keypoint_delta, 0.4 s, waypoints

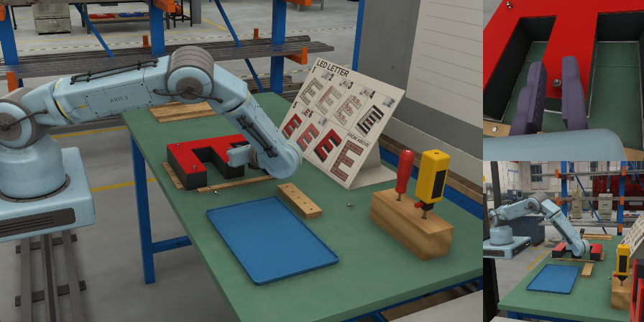R -5 536 1224, -59 21 78, 80 0 60, 16. Base. Camera 622, 0 42 91, 100 -1 0

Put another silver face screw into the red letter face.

R507468512466544431458543456 B500500500
